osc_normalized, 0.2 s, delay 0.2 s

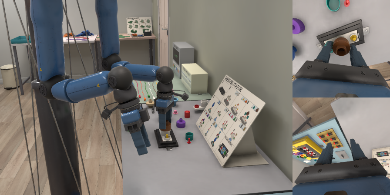R 416 -305 178, 33 -9 -94, -17 97 -15, 52. L 378 98 78, 0 0 -100, -12 -99 0, 55. Base. Camera 688 -1073 623, -30 89 -33, 95 31 -3

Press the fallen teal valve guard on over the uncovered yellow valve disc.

[0.000, 0.000, 0.000, 0.000, 0.000, 0.000, -0.11, -0.001, -0.002, 0.039, 0.009, 0.009, 0.471, -0.17, 0.000, 0.000, 0.000]
